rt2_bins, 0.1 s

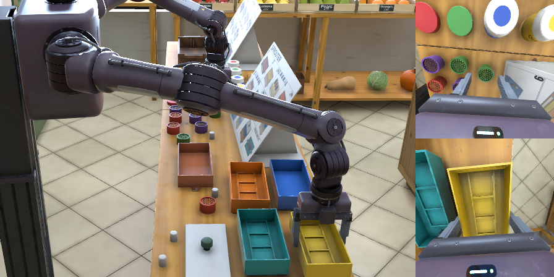R 609 -429 46, 0 0 -100, 99 -15 0, 99. L 531 391 62, 0 0 -100, 99 -16 0, 60. Base. Camera 137 -1403 840, 18 87 -45, 98 -20 2

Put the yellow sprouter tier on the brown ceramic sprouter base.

0 125 135 144 128 128 128 51 128 128 128 128 128 128 115 128 128 128
